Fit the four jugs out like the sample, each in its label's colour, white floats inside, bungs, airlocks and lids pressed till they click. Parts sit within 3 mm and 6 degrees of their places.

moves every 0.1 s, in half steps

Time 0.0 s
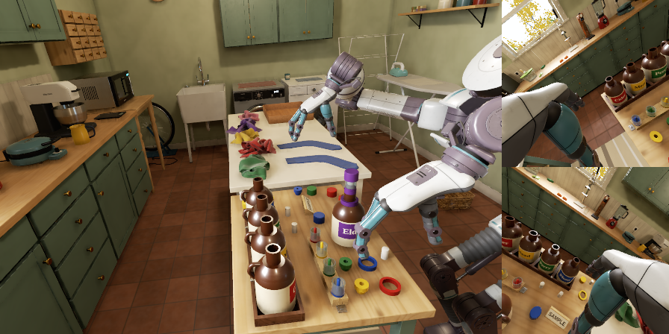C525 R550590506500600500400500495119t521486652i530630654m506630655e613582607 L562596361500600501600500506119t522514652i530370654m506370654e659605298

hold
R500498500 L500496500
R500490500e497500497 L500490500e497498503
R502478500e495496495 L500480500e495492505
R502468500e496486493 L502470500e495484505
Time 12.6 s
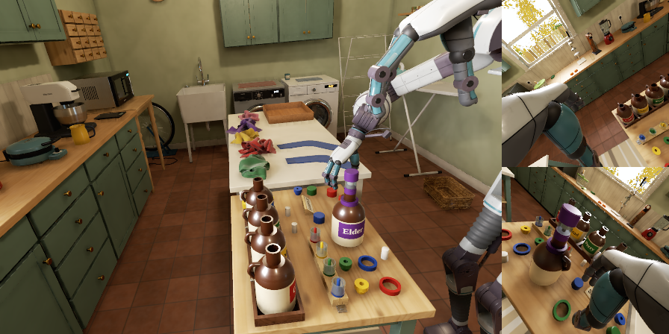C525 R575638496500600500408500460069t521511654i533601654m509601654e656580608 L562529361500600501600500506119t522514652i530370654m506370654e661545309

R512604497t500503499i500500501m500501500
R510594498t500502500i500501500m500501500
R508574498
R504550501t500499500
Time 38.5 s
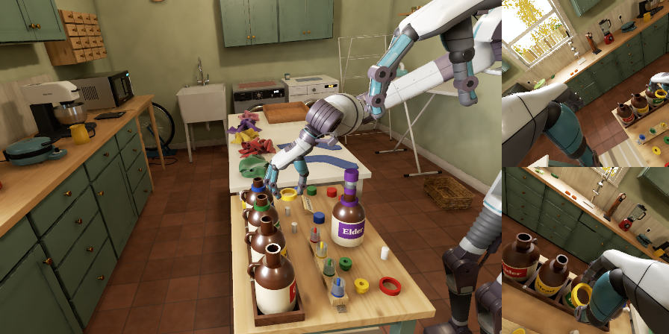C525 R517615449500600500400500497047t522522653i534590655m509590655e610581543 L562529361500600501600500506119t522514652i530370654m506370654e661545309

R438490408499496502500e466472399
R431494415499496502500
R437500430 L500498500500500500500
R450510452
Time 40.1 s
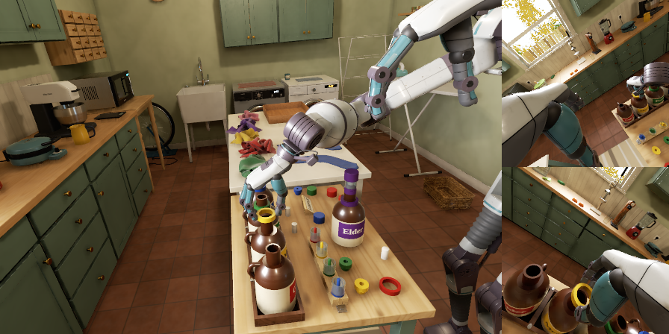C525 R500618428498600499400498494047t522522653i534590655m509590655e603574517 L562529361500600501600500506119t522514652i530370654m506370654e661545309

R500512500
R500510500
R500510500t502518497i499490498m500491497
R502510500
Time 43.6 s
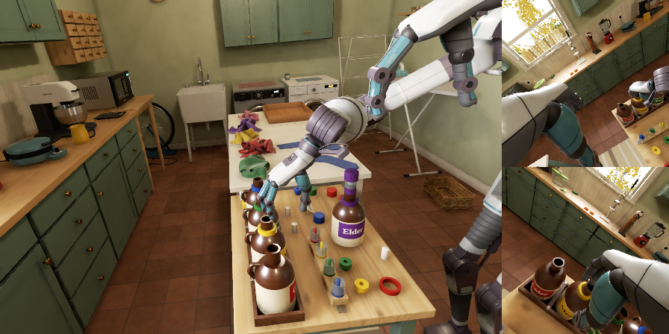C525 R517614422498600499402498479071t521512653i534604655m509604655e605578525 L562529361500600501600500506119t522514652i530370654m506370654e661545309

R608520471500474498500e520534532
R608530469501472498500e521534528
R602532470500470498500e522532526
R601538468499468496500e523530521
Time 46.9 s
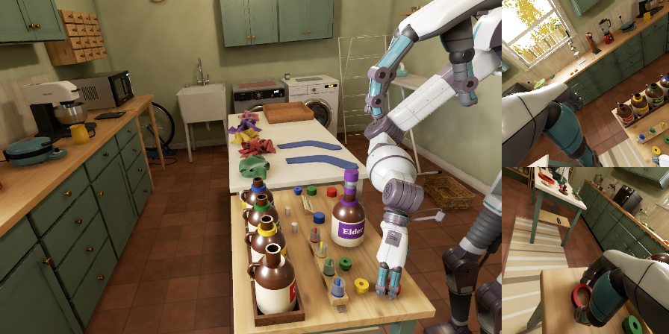C525 R583668402500600500440499420050t521520653i534590655m509591655e627606535 L562529361500600501600500506119t522514652i530370654m506370654e661545309

Rt501515498i499494498m500495498
Rt502519497i499492498m500493498
Rm500493498
Rt502518497i499490498m500491498
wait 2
R500478500
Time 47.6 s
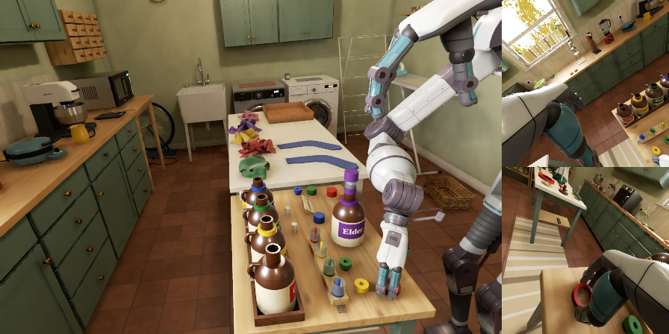C525 R583668402500600500440500420047t522523653i534590654m509591654e627606535 L562529361500600501600500506119t522514652i530370654m506370654e661545309

R496452499
R481422498500502500500e472470502
R465408498500504500500e463458498
R448402496500504500500e459452491
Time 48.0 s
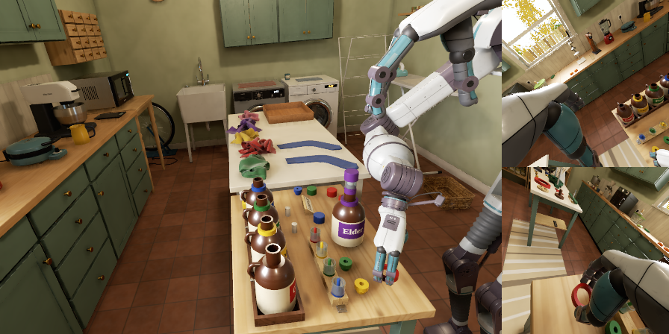C525 R577650402499600499439499421047t522523653i534590654m509590654e620599535 L562529361500600501600500506119t522514652i530370654m506370654e661545309

R437408494500504500500e460452485
R428416492500506498500e458452479
R422422491500506498500
R414426491500506500500
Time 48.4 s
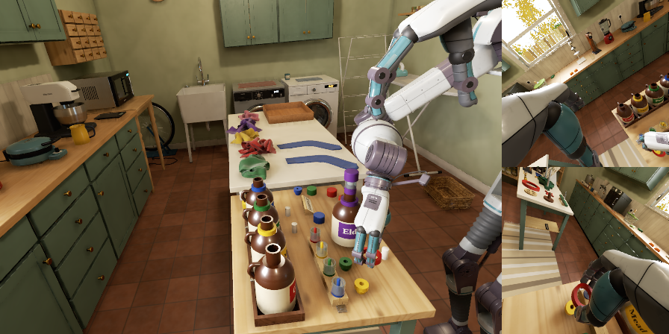C525 R564635401500600499436499423047t522523653i534590654m509590654e614592532 L562529361500600501600500506119t522514652i530370654m506370654e661545309

R410430492500506502500
R408436491500506502500
R405440489500506500500
R404446491500506500500e469448462
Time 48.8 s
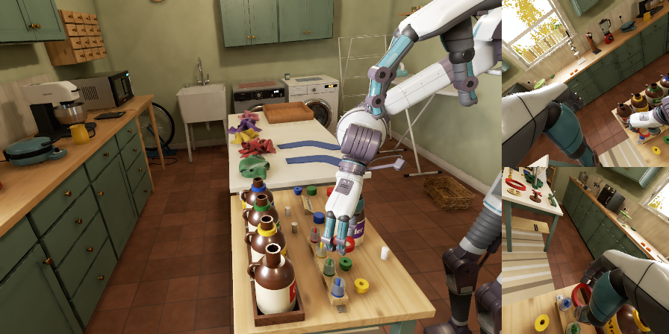C525 R545622399501600499433500426047t522523653i534590654m509590654e607582525 L562529361500600501600500506119t522514652i530370654m506370654e661545309

R401448490500506500500e470446460
R397452491500506502500e473448455
R397458489500506502500e478452448
R395466491500506502500e482452440
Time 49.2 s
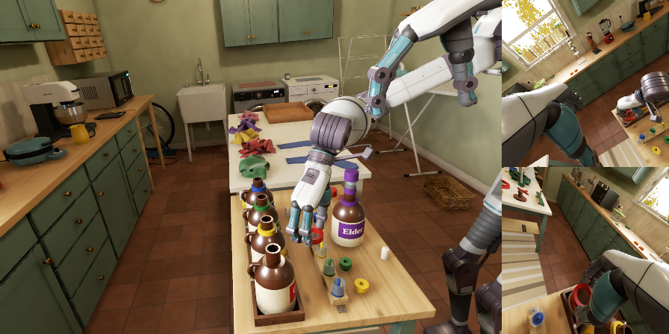C525 R524613397501600500430500429047t522523653i534590654m509590654e602571515 L562529361500600501600500506119t522514652i530370654m506370654e660545309

R393474490499506502500e487452433
R399490490499506502500e492456430
R412508492e493456432
R439526494e493464452
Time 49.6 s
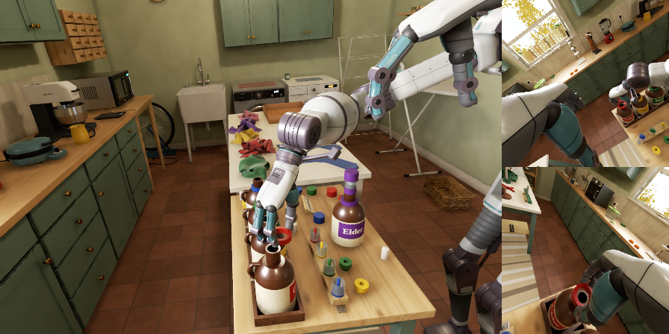C525 R505612396501600499428500431047t522523653i534590654m509590654e599562501 L562529361500600501600500506119t522514652i530370654m506370654e661545309

R462528496501502504500e494472473
R484526502e498486490
R495516503e498490500
R499506502e497490505
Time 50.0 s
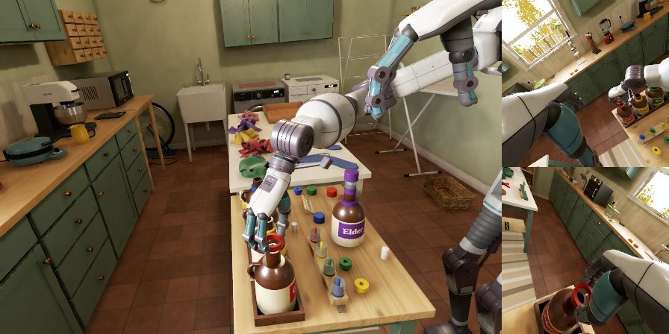C525 R502616396500600500427499431047t522523653i534590654m509590654e598557497 L562529361500600501600500506119t522514652i530370654m506370654e661545309

Re497492505
hold
hold
hold
hold
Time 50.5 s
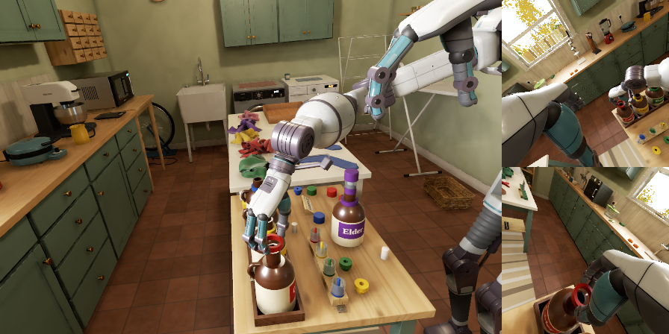C525 R502617396499600500427499431047t522523653i534590654m509590654e598556498 L562529361500600501600500506119t522514652i530370654m506370654e661545309

hold
R501506498e498494499
R501512498502500501500e498490499
R501514498e498490499
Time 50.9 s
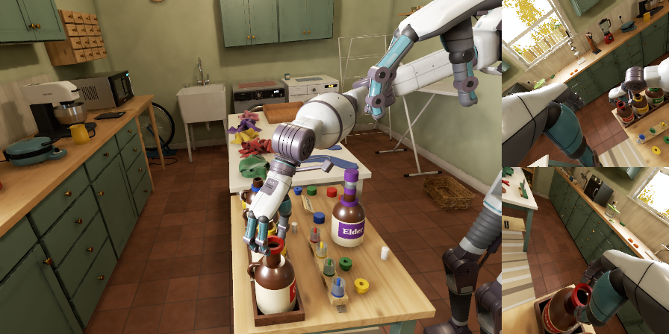C525 R502618395499600501427500431047t522523653i534590654m509590654e598555497 L562529361500600501600500506119t522514652i530370654m506370654e661545309

R500510500e498492499
R500508500e498492499
R500508500e498492500
R500508500e496492501
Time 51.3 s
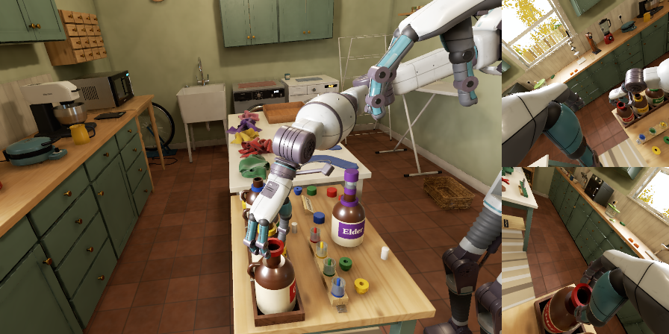C525 R502620395499600501427499431047t522523653i534590654m509590654e597553497 L562529361500600501600500506119t522514652i530370654m506370654e661545309

Re496492501
R500502500
hold
hold
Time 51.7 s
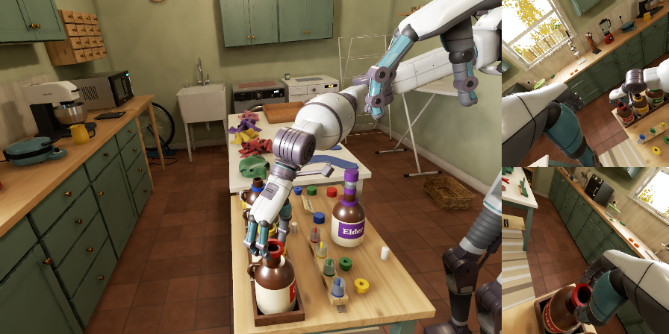C525 R502621395499600501427499431047t522523653i534590654m509590654e597552497 L562529361500600501600500506119t522514652i530370654m506370654e661545309

hold
hold
R500512500
R500524500
R500534500
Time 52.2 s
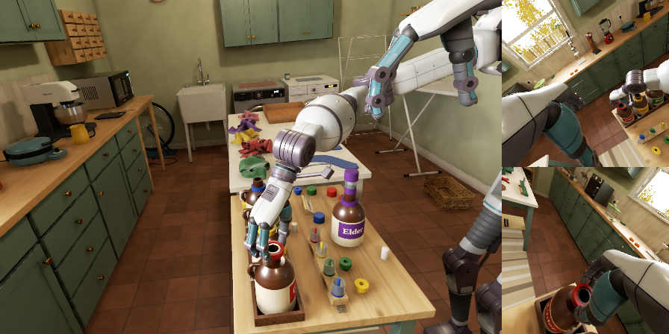C525 R502623395499600501427500431047t522523653i534590654m509590654e597554497 L562529361500600501600500506119t522514652i530370654m506370654e661545309

R498532500
R500524500
R500514500
R500506500
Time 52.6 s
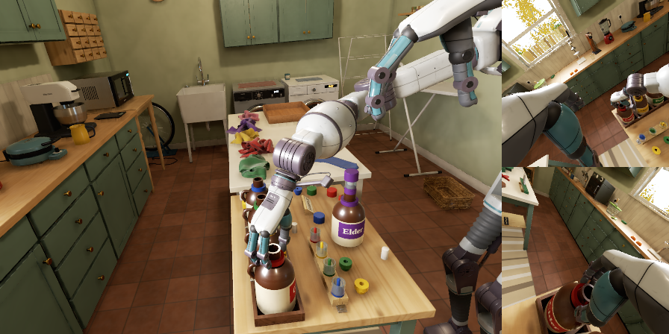C525 R502628395499600501427499431047t522523653i534590654m509590654e599556495 L562529361500600501600500506119t522514652i530370654m506370654e661545309

R500504500
hold
hold
hold
R500502500t501509499i499495500m500496499
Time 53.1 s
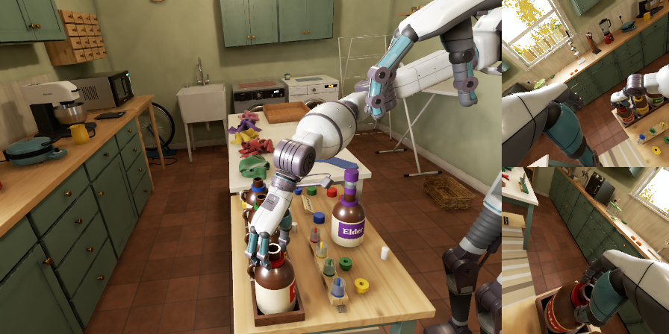C525 R502628395499600501427499431047t522523653i534590654m509590654e599556495 L562529361500600501600500506119t522514652i530370654m506370654e661545309

R500504500t499500500i500499500m500499500
Rt500499500i500501500m500501500
hold
Rt501500500i500501500m500501500
R500496500t500499500i500501500m500501500
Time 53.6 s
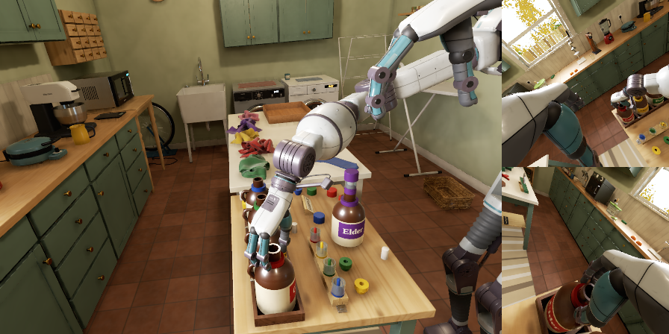C525 R502629395499600501427499431051t522520653i535591655m509592655e599557495 L562529361500600501600500506119t522514652i530370654m506370654e661545309

R500476500t500496500i500506500m500506500
R500452502t500495500i499508500m500507500
R502430510t500497500i499505500m500505500e485462532
R505426523t500501500e482460547
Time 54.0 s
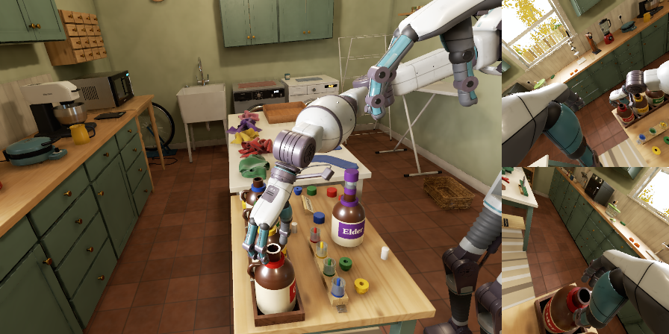C525 R502621396498600501427499431061t522516653i534598655m509598655e597553498 L562529361500600501600500506119t522514652i530370654m506370654e661545309

R512436551t500502500e482468580
R518452578e485482606
R522474604e490492627
R524482613
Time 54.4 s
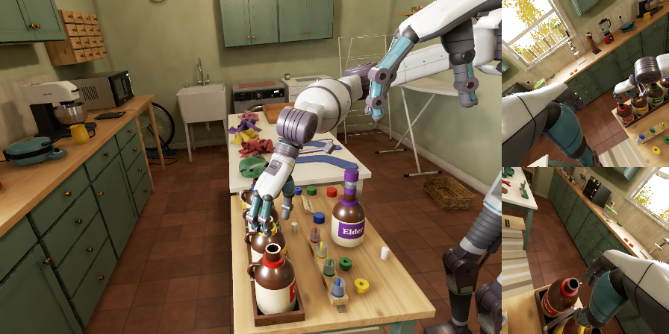C525 R506610409498600501427499431059t522518653i534598655m509598655e594548518 L562529361500600501600500506119t522514652i530370654m506370654e661545309

R527498617
R529504616
R526510615e521504618
R526516615e526502613
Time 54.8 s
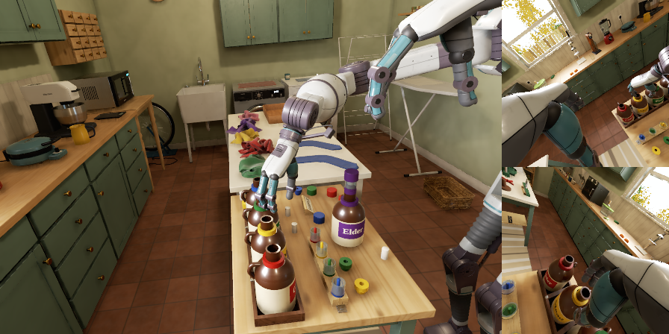C525 R511610432497600500427498431059t522518653i534598655m509598655e597549544 L562529361500600501600500506119t522514652i530370654m506370654e661545309

R526522615e533506607
R527524617e538510604
R526526615e541508599
R528528613e545508596
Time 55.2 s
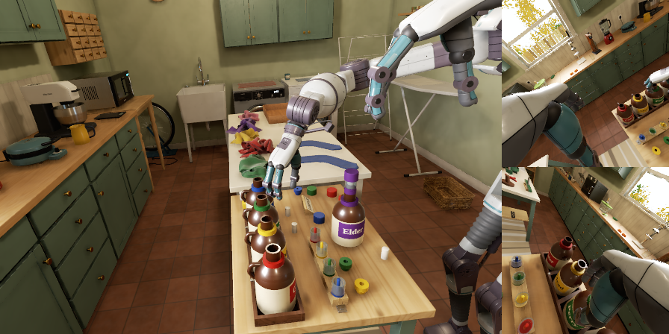C525 R517614456498600500427499431059t522518653i534598655m509598655e605551565 L562529361500600501600500506119t522514652i530370654m506370654e661545309

R528528611500500498500e548508592
R526530611e549506587
R526532611e552504582
R526536611500500498500e553504578
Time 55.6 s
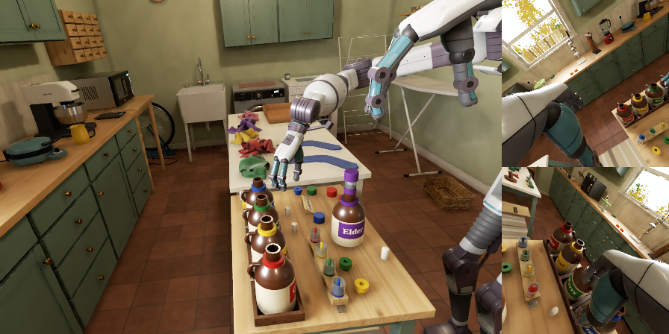C525 R523620478498600500427499431059t522518653i534598655m509598655e615552583 L562529361500600501600500506119t522514652i530370654m506370654e661545309

R526536611e556504573
R527538609e557504569
R527542607500500498500e556502565
R524542605e555500559
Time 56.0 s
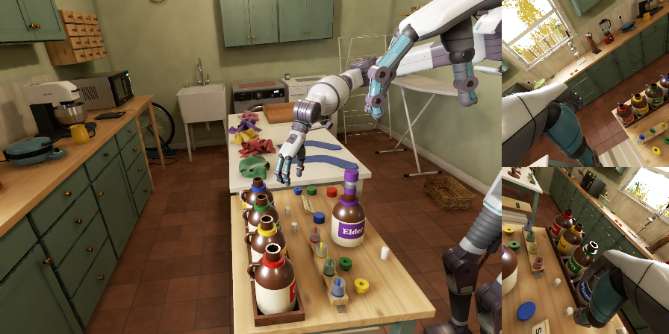C525 R528628500498600500427498431059t522518653i534598655m509598655e627553597 L562529361500600501600500506119t522514652i530370654m506370654e661545309

R524546605e556502555
R524546605e555502551
R526552605e553504545
R525558601e550506540
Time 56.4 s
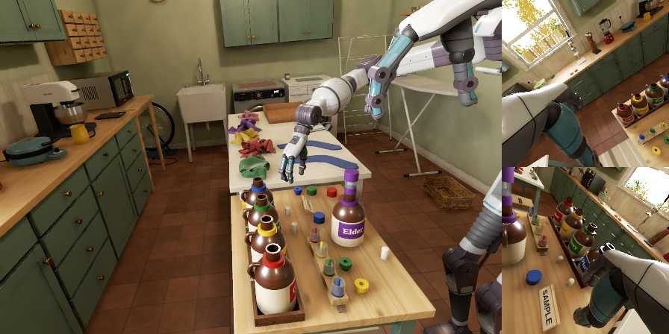C525 R534638522498600500427499431059t522518653i534598655m509598655e638553608 L562529361500600501600500506119t522514652i530370654m506370654e661545309

R522558595e545506533
R520564586500500498500e538510524
R515562564e526514515
R507546541
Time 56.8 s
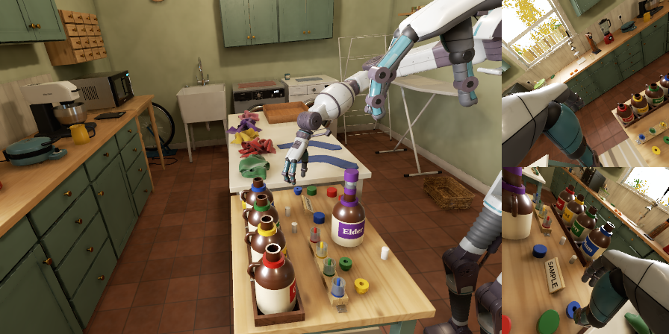C525 R537649539499600499427499432059t522518653i534598655m509598655e646555613 L562529361500600501600500506119t522514652i530370654m506370654e661545309

R506534519
R501518506
R500508500
hold
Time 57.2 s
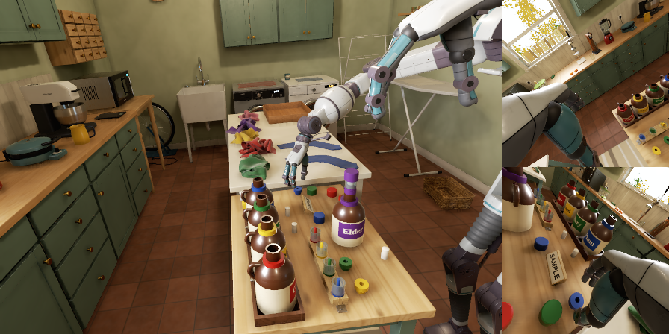C525 R538654541499600500427499432059t522518653i534598655m509598655e647557613 L562529361500600501600500506119t522514652i530370654m506370654e660545309

R500502500
hold
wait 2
R502518500t500502500i500498500m500498500
R502534501t500505500i500495500m500495500
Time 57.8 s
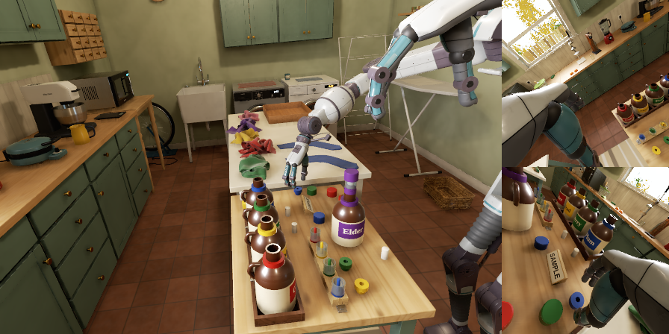C525 R538655542499600500427499432059t522518653i534598655m509598655e646557613 L562529361500600501600500506119t522514652i530370654m506370654e660545309

R504546501i500495500m500495500
R500538502t499504500i500495500m500495500
R500528500t499504500i500494500m500495500
R498516500t500504500i500494500m500495500
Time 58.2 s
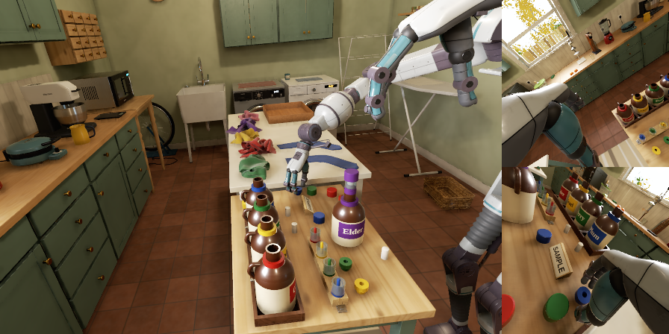C525 R539663542499600500427499432047t521524653i534591655m509592655e646561611 L562529361500600501600500506119t522514652i530370654m506370654e660545309

R500508500t500504500i500494500m500495500
Rt500504500i500494500m500495500
Rt500504500i500494500m500495500
Rt500505500i500494500m500495500
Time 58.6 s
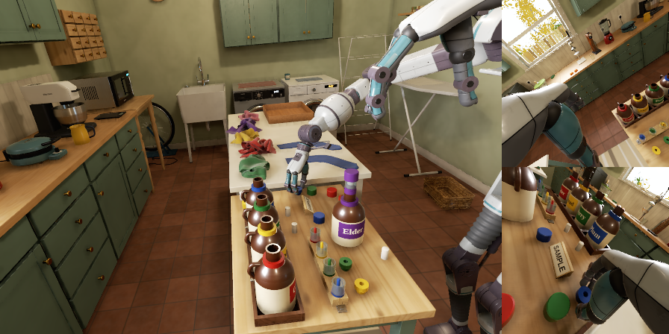C525 R538664542499600500427499432036t521528653i534584655m509585655e646562610 L562529361500600501600500506119t522514652i530370654m506370654e660545309

Rt500505500i500494500m500495500
Rt500500499i500499500m500495500
Rm500495500
Rt500506499i499496499m500498499
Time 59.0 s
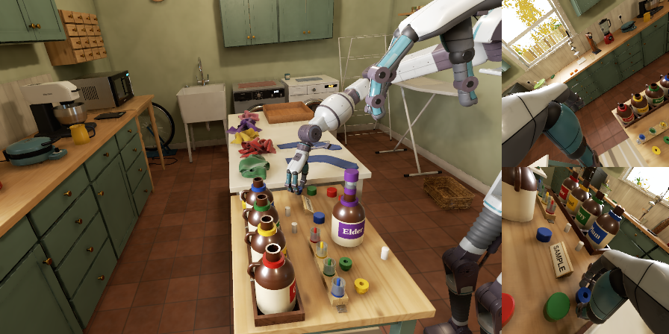C525 R539664542499600500427499432032t521528653i534581655m509580655e646562610 L562529361500600501600500506119t522514652i530370654m506370654e660545309

Rt501517497i499491498m499496498
Rt501521496i499490497m499494497
Ri499490497
R498488499i499489497m500492497
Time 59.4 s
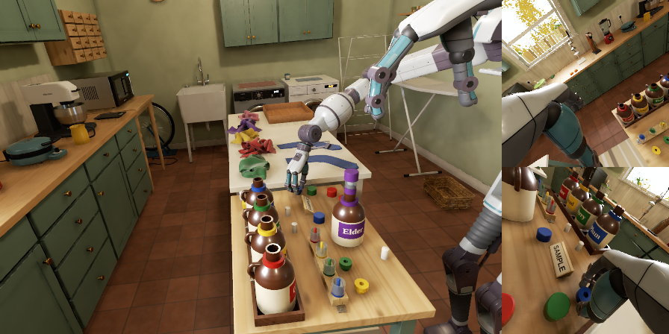C525 R539665542499600500427499432028t521532653i534580655m508580654e646562610 L562529361500600501600500506119t522514652i530370654m506370654e660545309

R497464495t502518496
R486438485499500502500t502519495e496470507
R472418467499500504500i498490497
R458408450499500504500t502520495
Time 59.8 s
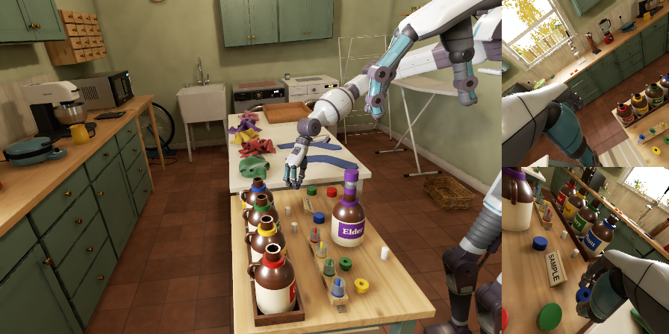C525 R536654539497600499427497432027t521532653i535579655m509580654e645557611 L562529361500600501600500506119t522514652i530370654m506370654e661545309

R452410441499500504500i497489497m500491497
R448416436499500504500t502520495
R444416435499500504500t502521495e454478470
R444418435499500506500i498488496m500490496
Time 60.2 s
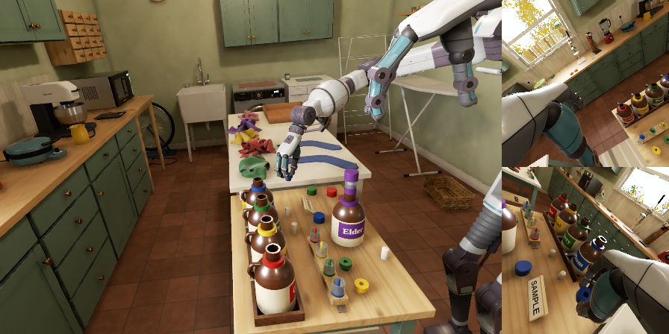C525 R525636526494600499427495432028t521532653i534580655m509580655e637554607 L562529361500600501600500506119t522514652i530370654m506370654e661545309

R444420433499500506500t502522494
R443426431499500506500
R440428428499500506500t502523494i498487496
R438430426499500506500
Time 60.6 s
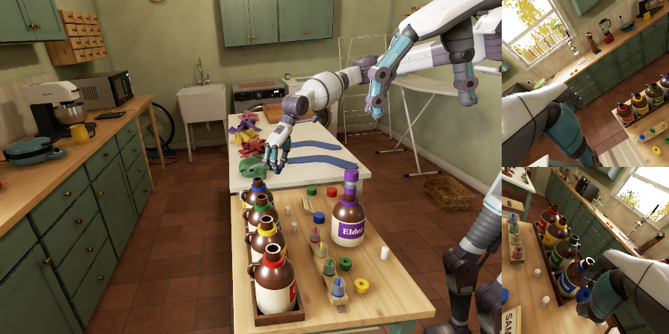C525 R513621512490600498428492432027t521532653i534579655m509580654e627551598 L562529361500600501600500506119t522514652i530370654m506370654e661545309

R437434424499500506500e443480441
R438446426499500506500t502524493m499489496e444480437
R440462428499500506500
R451484439
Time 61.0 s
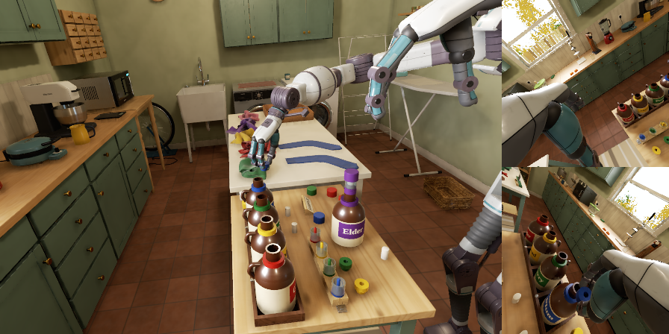C525 R501609497487599497428489432027t521532653i534579655m509580654e615547585 L562529361500600501600500506119t522514652i530370654m506370654e661545309

R466510459
R481522480
R492522494
R498510500
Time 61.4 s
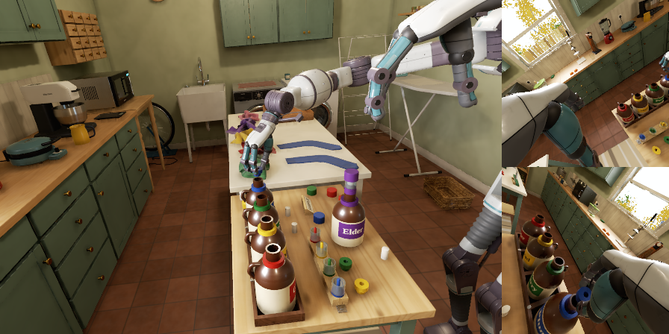C525 R495612492487599498428489432027t521532653i534579655m508580654e611549578 L561529361500600501600500506119t522514652i530370654m506370654e661545309

R502506500499500502500
hold
hold
hold
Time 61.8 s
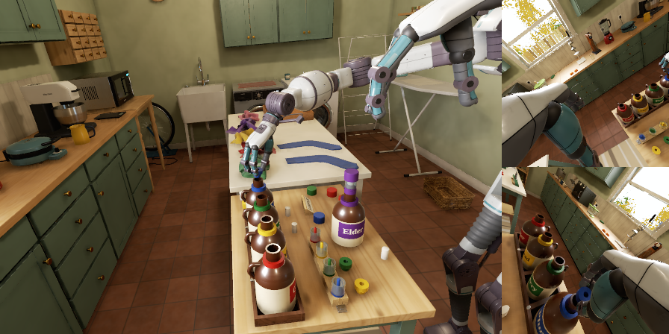C525 R496613491485599497428487432027t521532653i534579655m508580654e612550579 L562529361500600501600500506119t522514652i530370654m506370654e661545309

hold
hold
R500500500
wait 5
R502508500502500500500
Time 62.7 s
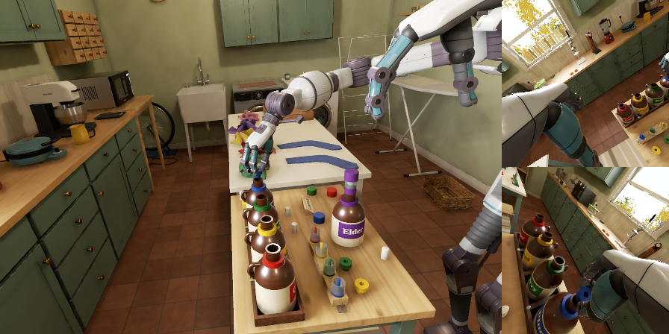C525 R496613491485599497428487432027t521532653i534579655m508580654e612550579 L562529361500600501600500506119t522514652i530370654m506370654e661545309

R504516499504500499500
R504518499
R500514500
R500508500499500506500
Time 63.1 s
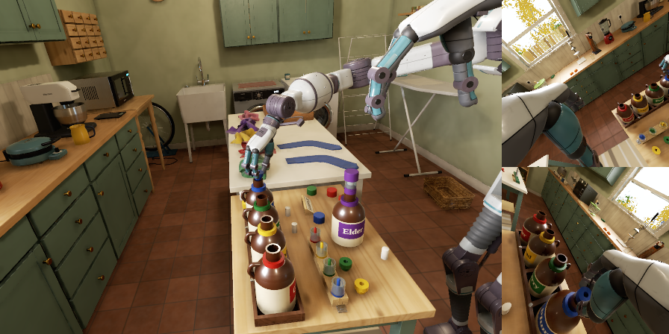C525 R496616491486599499428489431027t521532653i534579655m508580654e612551578 L562529361500600501600500506119t522514652i530370654m506370654e661545309

R502506500498500511500
R504504501498500511500
R504502501500500508500
R504502501499500506500e505496511
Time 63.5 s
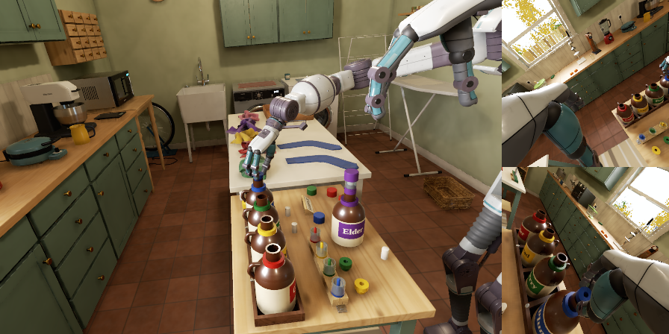C525 R496617491479598498429484432027t521532653i534579655m508580654e614552580 L562529361500600501600500506119t522514652i530370654m506370654e661545309

R504502501
R502502501501500496500
R500502500502500489500
R492506500502500481500
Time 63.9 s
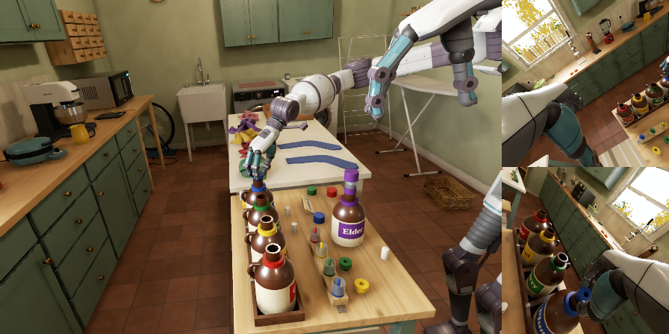C525 R497617491481598498429485431027t521532653i534580655m508580654e613551580 L562529361500600501600500506119t522514652i530370654m506370654e661545309

R489506498502500475500
R491504498504500481500
hold
hold
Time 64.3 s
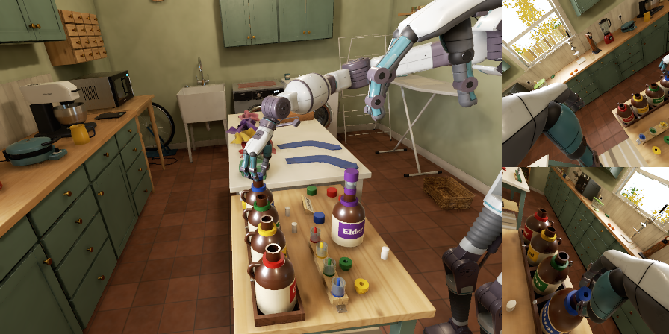C525 R495618491493600500427495431027t521532653i534579655m508580654e609550574 L561529361500600501600500506119t522514652i530370654m506370654e660545309

hold
hold
hold
R496506499500500492500t501512497i499493498m500494498
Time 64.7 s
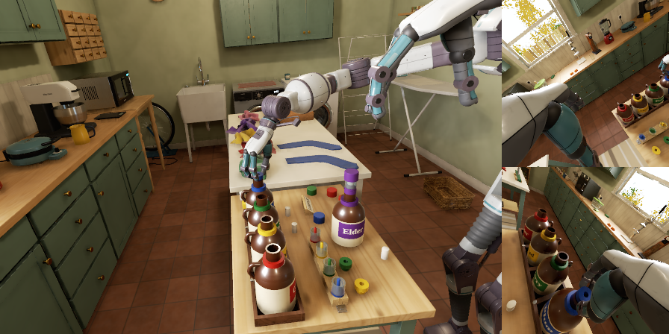C525 R496618491493600500427495431027t521532653i534579655m508580654e609550574 L562529361500600501600500506119t522514652i530370654m506370654e661545309

R494508499501500485500t500499500i500499500m500499500
R494506499501500487500i500501500m500501500
hold
R500500500t500501500i500501500m500501500
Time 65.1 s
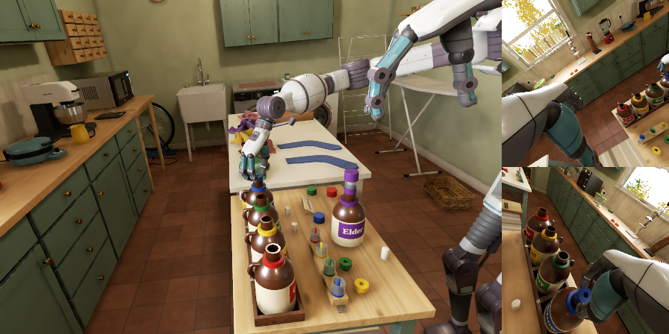C525 R495619491500600500427500431031t521530653i535581655m508582655e607550570 L561529361500600501600500506119t522514652i530370654m506370654e661545309

Rt500500499i500501500m500501500
R500490500t500496500i500506500m500506500
R500478502t500495500i499509500m500508500
R501472504t501496500
